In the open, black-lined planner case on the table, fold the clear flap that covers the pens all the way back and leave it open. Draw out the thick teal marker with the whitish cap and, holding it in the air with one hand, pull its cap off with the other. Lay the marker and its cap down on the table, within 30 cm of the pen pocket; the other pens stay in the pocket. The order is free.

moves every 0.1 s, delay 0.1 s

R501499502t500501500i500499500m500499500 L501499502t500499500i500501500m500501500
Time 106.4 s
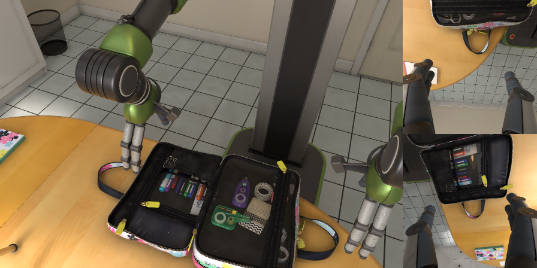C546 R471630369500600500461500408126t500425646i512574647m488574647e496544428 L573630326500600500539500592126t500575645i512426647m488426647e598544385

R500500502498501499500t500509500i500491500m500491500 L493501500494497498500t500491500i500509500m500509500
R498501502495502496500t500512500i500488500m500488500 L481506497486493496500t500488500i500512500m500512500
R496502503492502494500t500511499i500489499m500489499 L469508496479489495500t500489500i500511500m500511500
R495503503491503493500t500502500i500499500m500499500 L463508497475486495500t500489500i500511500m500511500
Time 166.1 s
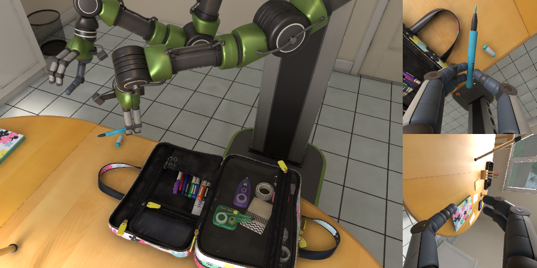C546 R404639428465547419490412453047t500467646i512531647m488532647e496638483 L451657405492599493459503591006t500512644i512489646m488489646e545593420

R501526501e499527500 L501525501e498524500
R501525501e498527500 L501524501e499525500
R501521500e496527499 L502521501e499526500
R501515500e496521499 L502515501e500521500
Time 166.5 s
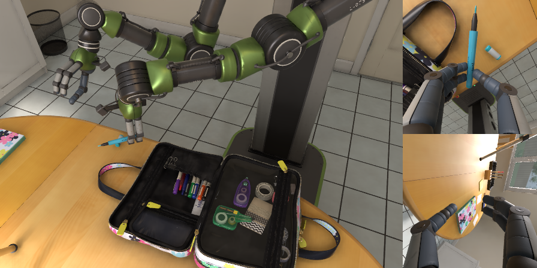C546 R404647428465547419490412454047t500467646i512531647m488532647e496645483 L451664405492599493459503591006t500512644i512489646m488489646e545600420

Re497513499 L502509500e499512499
hold
hold
hold
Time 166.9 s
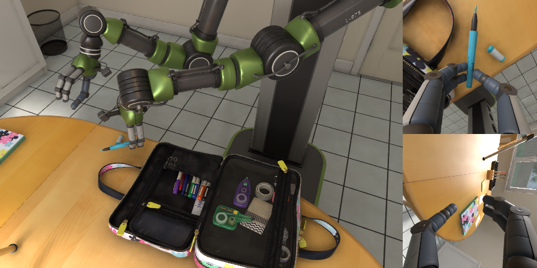C546 R404651428465547419490412454047t500467646i512531647m488532647e495651483 L451668405492599493459503591006t500512644i512489646m488489646e545606420

L501503501t500479490i500519491m500517492
L501507500
L501510500
L501511500
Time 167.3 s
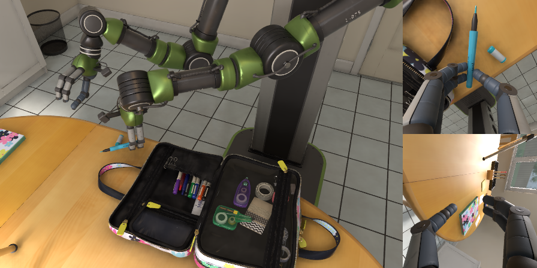C546 R404651428465547419490412453047t500467646i512531647m488532647e495650483 L451670405492599493459503591006t500513644i512489646m488490646e545605420

L501511500
L501510500t500484493i500514494m500513495
L501507500t500494498i500505498m500505498
Lt500501500i500499500m500499500
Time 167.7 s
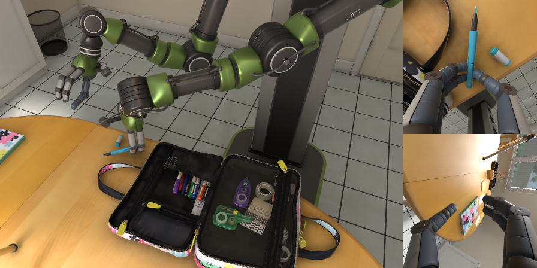C546 R404651428465547419490412453047t500467646i512531647m488532647e495650483 L451674405492599493459503591007t500513645i512489646m488489646e544603420

Lt500502500i500498500m500498500
Lt500503500i500497500m500497500
Lt500504500i500496500m500496500
Lt500510500i500491500m500489500
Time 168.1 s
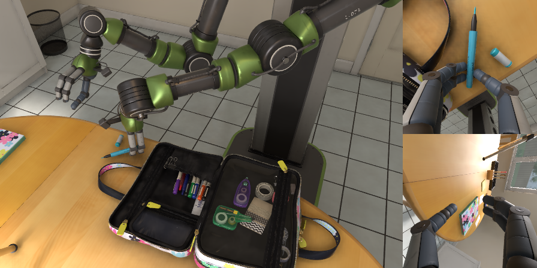C546 R404651428465547419490412453047t500467646i512531647m488532647e495650483 L451674405492599493459503591012t500516645i512486646m488487646e543602419

Lt500511500
Lt500511500
Lm500498500
Lt500505501
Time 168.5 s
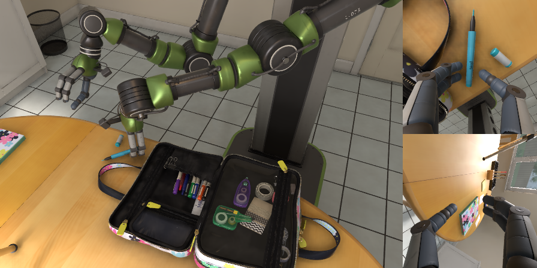C546 R404651428465547419490412453047t500467646i512531647m488532647e495651483 L451674405492599493459503591032t500527645i512478646m488477646e543602419

hold
Lt500502501
Lt500501501
Lt500500501
Lt500499501
Lt500499501
L502491500
L502475500t500498500
L505459500499500501500t500497499
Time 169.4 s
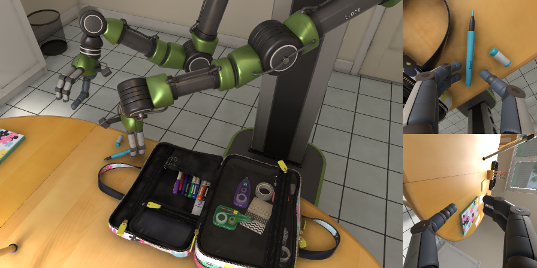C546 R404651428465547419490412454047t500467646i512531647m488532647e495651483 L451674405492599493459503591033t500527646i512478646m488477646e543602419

L513450500498500503500
R502499501 L524451499497501506500
L535457498496501510500t500499500
L543462497495501512500
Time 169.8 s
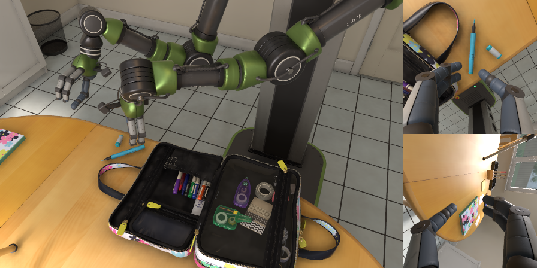C546 R404651428465547419490412454047t500467646i512531647m488532647e495651483 L453660404489599491459503591030t500525645i512478646m488477646e549612421

L551463497494501514500
L556462497494502516500
L559461497493502517500
L557463497494502516500
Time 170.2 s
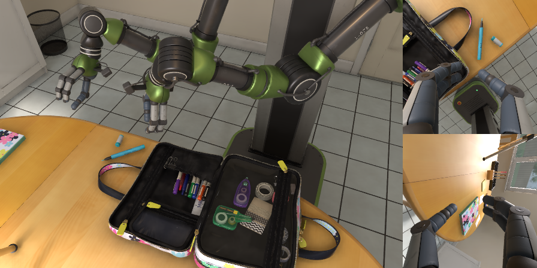C546 R404651428466547419490412454047t500467646i512531647m488532647e495651483 L468647403473595485460503592030t500524645i512478646m488477646e564629423

L542473497495501511500
L524485499
hold
hold
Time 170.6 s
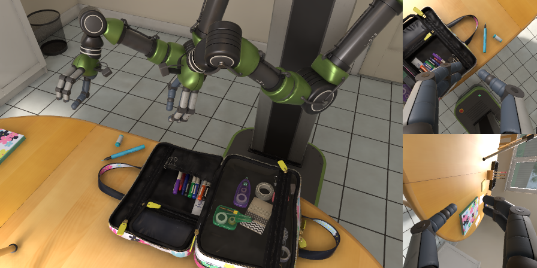C546 R404651428465547419490412454047t500467646i512531647m488532647e495651483 L482637402459589480461503592030t500524645i512478646m488477646e575639425

L501499500
hold
hold
hold
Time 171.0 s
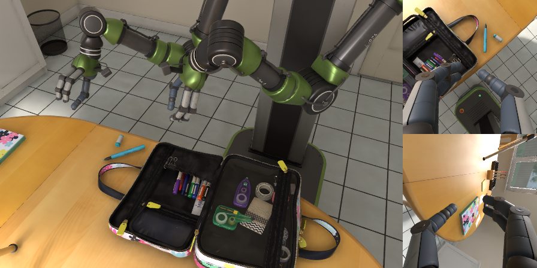C546 R404651428465547419490412453047t500467646i512531647m488532647e495651483 L483637402459589480461503592030t500524645i512477646m488477646e576639425

hold
hold
hold
hold
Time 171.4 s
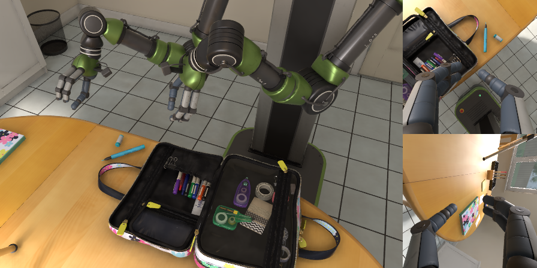C546 R404651428465547419490412453047t500467646i512531647m488532647e495651483 L483637402459589480461503592030t500524645i512478646m488477646e575639425

hold
hold
hold
hold
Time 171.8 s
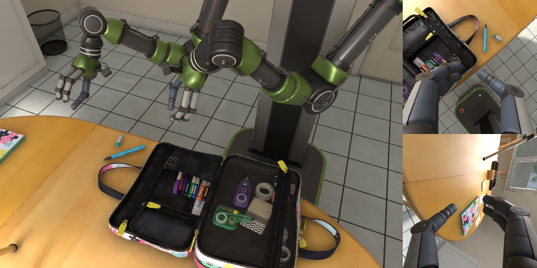C546 R404651428465547419490412453047t500467646i512531647m488532647e495651483 L483637402459589480461503592030t500524645i512478646m488477646e575639425

done
